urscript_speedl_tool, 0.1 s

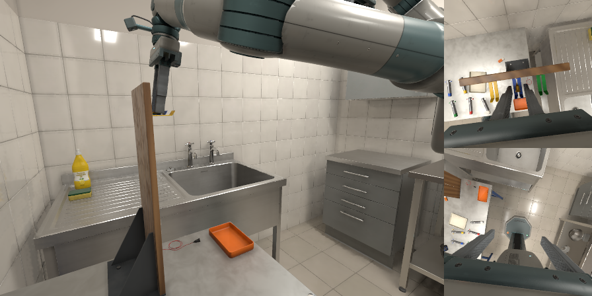R 466 -229 771, 0 100 0, 83 0 56, 128. L -173 -6 571, -15 99 -8, -49 0 87, 32. Camera 469, 0 18 98, 100 2 0

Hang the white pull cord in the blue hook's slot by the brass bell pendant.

speedl(in_tool([0.000, 0.000, 0.000, 0.00, 0.00, 0.00]), a=5) # right
rq_move(0) # right
speedl(in_tool([0.013, -0.005, -0.054, 0.00, 0.00, 0.00]), a=5) # left
rq_move(192) # left
